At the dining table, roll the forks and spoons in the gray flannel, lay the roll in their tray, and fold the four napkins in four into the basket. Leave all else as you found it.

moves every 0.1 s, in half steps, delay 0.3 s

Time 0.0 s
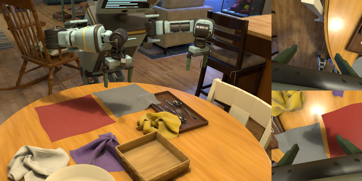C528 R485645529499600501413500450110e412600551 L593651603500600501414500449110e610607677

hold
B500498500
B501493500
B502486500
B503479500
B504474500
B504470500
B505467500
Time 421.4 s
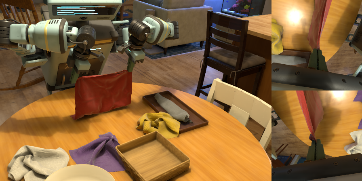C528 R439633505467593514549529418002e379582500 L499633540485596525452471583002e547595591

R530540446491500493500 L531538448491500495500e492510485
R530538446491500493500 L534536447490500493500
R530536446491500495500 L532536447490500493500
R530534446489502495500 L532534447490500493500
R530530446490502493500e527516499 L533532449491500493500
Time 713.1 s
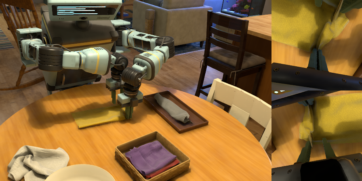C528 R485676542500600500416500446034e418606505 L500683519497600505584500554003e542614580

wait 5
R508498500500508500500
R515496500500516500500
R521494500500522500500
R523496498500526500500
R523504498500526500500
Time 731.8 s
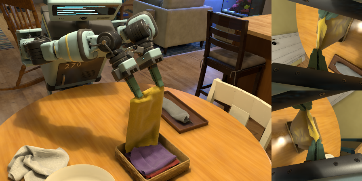C528 R509620455552577463538441429002e411598503 L528616469543580457462559572003e513584568

R516508473490502493500 L516508473488500492500
R516512473490502493500 L516512473490502493500
R515514475490502493500 L515516475489502495500
R515516477490502493500 L515518477489502495500
R514518479491502493500 L514518479491502493500
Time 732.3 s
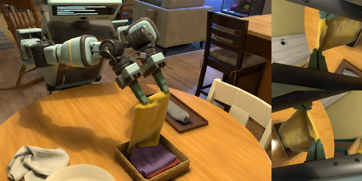C528 R513622448556570455532432434002e413601503 L533618462548571449467569565003e513588567

R512518480491502495500 L512518480491502493500
R509516482493500496500 L509516484493502496500
R508516486495500496500 L508514488493502496500
R507512491495502496500 L507512490
R506508493 L506510493497500497500
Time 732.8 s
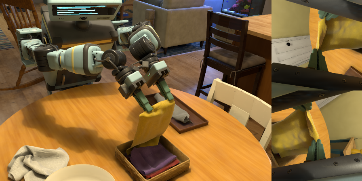C528 R517627442559562448527425440002e416605504 L537623456550564442472575560003e514592565

L502504494
R500502500498500499500 L501502498
R498500499
hold
hold
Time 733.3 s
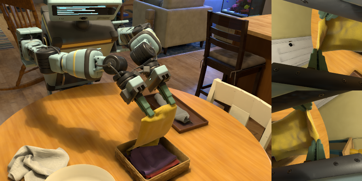C528 R518629440559560446525423442002e417607504 L538625454551561440475578558003e514595564

hold
R502494499499500498500 L501494498496500499500
R504488495497500497500 L502488494494500498500
R503482490493502496500e499486502 L505482491493502496500
R503478490491502495500e497488503 L505480489491502495500
R503478488491502495500 L505480489491502495500
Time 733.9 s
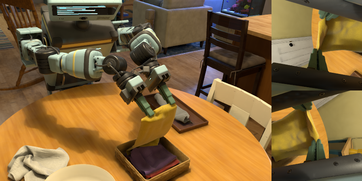C528 R518629440560558445525422443002e417607504 L538624454551560439475579556003e514595565

R503480488491502495500 L503480490491502495500
R503482490493502496500 L503482490493502496500
R502484492493500496500 L504486493493500496500
R502488494495500496500 L502490494495500496500
R502492494496502499500 L502492494497500497500
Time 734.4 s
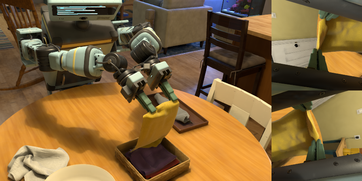C528 R519623437561552440520416449002e417605505 L539619451553553434479584551003e514594565

Le492494500
R502498501498500499500
hold
hold
hold
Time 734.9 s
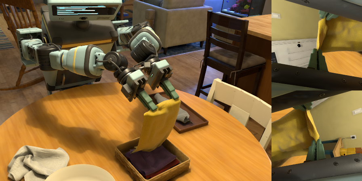C528 R520621436562549438519415452002e418605505 L540617450554550432481586548003e513593564

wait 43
R498490501502500501500 L499490502
R496480505504500501500 L498480506501502502500
R495470509504500501500 L495470509503502503500
R494468513504500501500 L495466511506500502500
R492468514506500502500 L492466514506500502500
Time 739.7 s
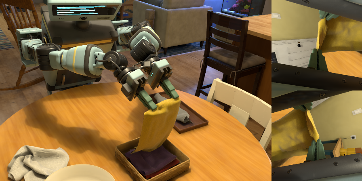C528 R520620436562549438519415451002e418605505 L539616450554550432481586548003e513593565

R489468518507502504500 L489466516506500502500
R488470521509500505500 L488470521509500505500
R487474525510498507500 L487474525512498508500
R482478526514498510500 L484478527514498510500
R481482530516498511500 L479480530516498511500
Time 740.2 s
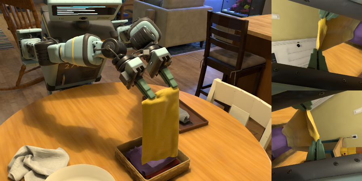C528 R517611440560554441521418447002e417600506 L537607454552555434480582553003e512588566

R480484534516496511500 L481484532516496511500
R478486533515496513500 L480486534516496511500
R478490533517496513500 L478490533516496511500
R480494536518496511500e495480505 L478496535518496511500
R478500535516496511500e488484499 L478500535516496511500
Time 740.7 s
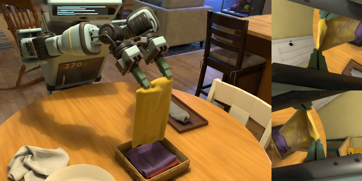C528 R513606448556566450529428437002e415594507 L533602462548568444471572563003e509584567

R476502535514498510500e480486497 L477500537514496508500
R477504537512498508500e478494490 L477502537514498508500
R477504537512498508500e480496490 L477502537512498508500
R478506535514496508500 L478504535512496508500
R476504535514496508500 L477504537514496508500e501484511
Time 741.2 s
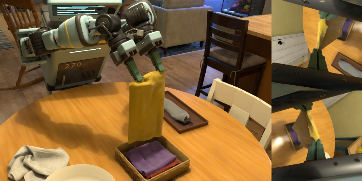C528 R507605457551577462537440429002e413590507 L526601471543579456463560571003e509580569

R478506535516496509500 L478506535516496511500
R478510533516496511500 L480508534518498511500
R485522523514498508500 L487518523514498508500
R492532512509498507500 L492530512509498505500
R496534505505500504500 L496534505
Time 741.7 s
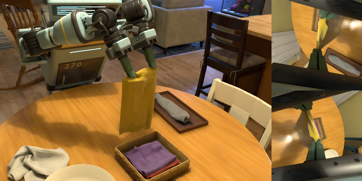C528 R500606467546585474544453423002e408589505 L520602481537587467456547576003e510577572

R498528501 L499528502501498502500
R500520500502500501500 L499522502501500502500
R500514500 L500516500502500501500
R500508500
L500502500
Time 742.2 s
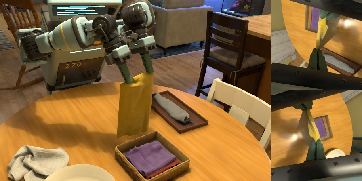C528 R499614469542588479546459421002e406592503 L519609483534590473453541578003e513578572

hold
hold
hold
hold
hold
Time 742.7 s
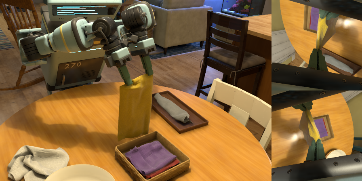C528 R499615469542588480546460421002e406593502 L519610483534590474453540579003e513579571

hold
hold
hold
hold
hold
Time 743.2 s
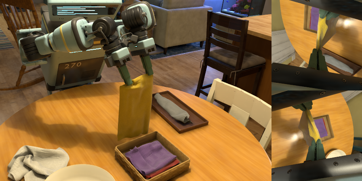C528 R499615469542588480546460421002e406593502 L519610483534590474453540579003e514579571

R504500493498500499500 L504500493498500499500
R510500486495500496500 L510500486495500496500
R516502480493502496500 L516502480493502494500
R518504474491502495500 L518504474491502493500
R520504474490502493500 L520506472490502493500
R518506474490502493500 L518506474490502493500
R518506474491502493500 L518504474490502493500
R518506472490502493500e505500504 L518504474490502493500
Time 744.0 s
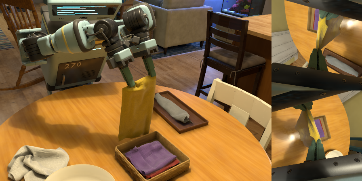C528 R502615465545586475544455422002e408594503 L522610479536588469456545577003e513581570

R518506472490502493500e506502502 L518508472490502493500e497506497
R518506474490504493500 L518508474490502493500
R518508474490504491500 L518508474490504493500
R518508474488502490500 L518510474490504493500
R517510476488502492500 L518510474488502492500
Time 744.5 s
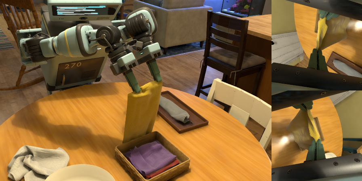C528 R507617458549580467540445426002e410595503 L527612472541582460461555573003e513583569

R515512475488502492500 L515512475488502492500
R515514475488504492500 L517514476488502492500
R515514475488504492500 L515514475488502492500
R515516477488502492500 L515516477488502492500
R512516479490502493500 L514516479488502492500
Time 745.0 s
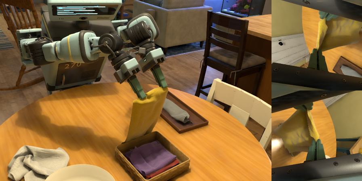C528 R511620452554572458533435432002e412599503 L531615465546574451467565568003e514586568

R512516479490502493500 L514516479490502493500
R515516477490502493500 L514518479489502495500
R514518479490502493500 L512518479489502495500
R514518481491502493500 L512520480491502495500
R512518480493500496500 L512520480493500494500e491512493
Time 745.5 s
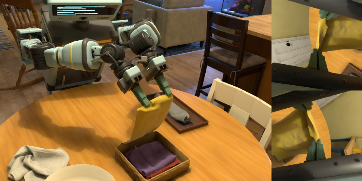C528 R515624445558564449527426438002e413603503 L535619459549566443473574562003e516590567

R512520480493500496500 L512520480493500496500
R512520480493500496500 L511520482493500496500
R511522482493500496500 L511522484493500496500
R510520486493502496500 L508518486493500496500
R507516490495502496500 L507516490495500496500
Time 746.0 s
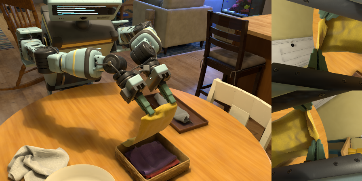C528 R519629440560557444523420444002e416608504 L538624454552559437477580556003e515594565

R505512491497500497500 L504512493497500497500
R504508493 L504508495497500497500
R503504497498500499500 L501504496
hold
L500500500
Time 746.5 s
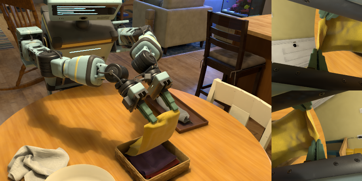C528 R521634436562552441520417448002e419611505 L541629451553554435480583552003e515598564

hold
hold
hold
R502506492499500498500 L504508493498500499500
R506514487495500496500 L508514488495502496500
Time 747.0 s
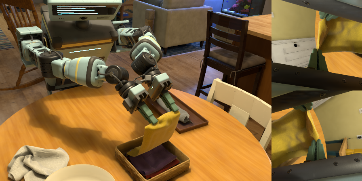C528 R521634436562551440520417448002e419612505 L541630450554553434481584551003e515598564

R511526482493502496500 L510524480493502496500
R512530479491502493500 L512528479491502495500
R512532479491502493500 L512532479491502493500
R508532479491502493500 L511532482491502493500
R508534488491502493500 L506536487491500493500
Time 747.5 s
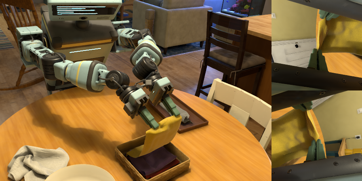C528 R523638433563548438517414451002e421614506 L542633447554549432483586548003e514601562

R505536491491502495500 L504538493491500495500
R502538494 L501538496
R499538498499500502500 L500538500499500502500
R495534503504498507500 L497534503504498507500
R493524509509496511500 L493528509509496511500
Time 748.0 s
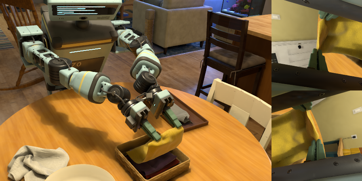C528 R525647429564539434512410458002e426621510 L544643444556541428488590542003e512610560

R486516519513494514500 L486520521513494514500
R480508528514494516500e461480468 L479512531514494516500e516470509
R476506533515494519500e460476472 L475508537516494517500
R478508535515492519500e469480479 L475512539516492517500
R480514534515492519500 L477518537515492519500
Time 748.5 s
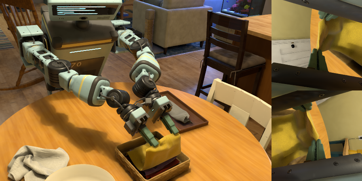C528 R523654432562549439521415452002e425624509 L542650447554551433479586547003e512613560

R479516531515494519500 L480520536515494519500
R481520532517494519500 L480524534517494519500
R481522530515494519500 L481526532515494519500
R484526527514494518500 L482530528514494518500
R486528521514494518500 L484534527514494518500
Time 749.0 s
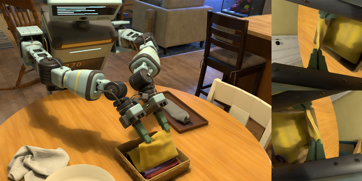C528 R517657440556565450536426444002e418619504 L536654455548566443464575556003e517606563

R491526518512494516500 L488532521512494518500
R492524514509496513500 L489528516508496515500
R495520511506498510500 L493520510506498510500
R496514505504498507500 L496516507505498505500
R499508504 L499508504503498503500
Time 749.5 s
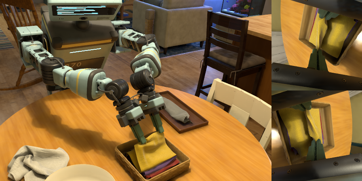C528 R513664447546580463552441438002e420619505 L532663463538581455448559562003e520608564

hold
hold
L498500499
hold
hold
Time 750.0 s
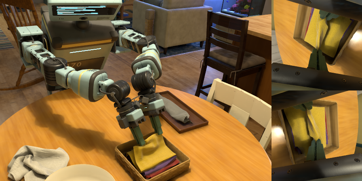C528 R512666448543583465555445437002e422620506 L531665465535584458445555563003e520609564

R495502503501500502500 L496504505501500502500
R492506508503502505500 L493508509503502505500
R488510513504502507500 L490512512504504507500
R486514515506504510500 L490516512504504507500
R489520511506504508500 L492522508506504508500
R492524508506504508500 L495526505506502508500e496508499
R495524503 L498526501502502507500
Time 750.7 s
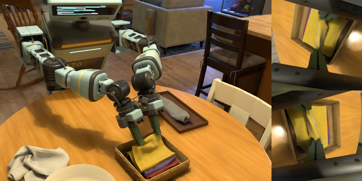C528 R511668450540585466556448435002e421620506 L529667466532585459444552565003e521610564

R498522499501502504500 L500522500501502504500
R499522498 L501522498
R501518498499502502500 L501518496
R501512498 L501514496500502500500
R502508499 L503508497
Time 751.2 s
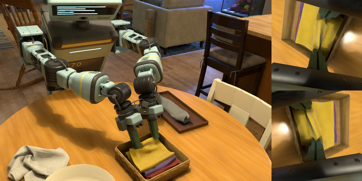C528 R509673451534588468557454432002e423622507 L528673467525589461443546568003e522612565

R501504498502500501500 L502504499
R500502500
hold
hold
hold
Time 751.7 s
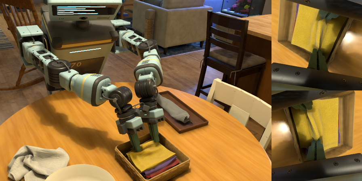C528 R509676451533589468556454431002e425623509 L528676466525589461444546569003e521615564

R500500500500500500524 L500500500502500501523
hold
hold
hold
hold
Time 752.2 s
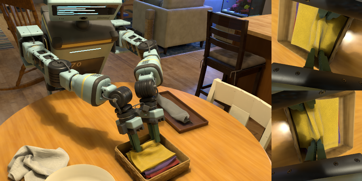C528 R509676451533589469556455431012e425623509 L528676467525589462444545569021e521615564

hold
R497490503 L497490503
R496480507 L494480507
R492468506500502500500 L494466507499502502500
R494462507501504502500 L496460505501502502500
R494458507503504503500 L496458505503504503500
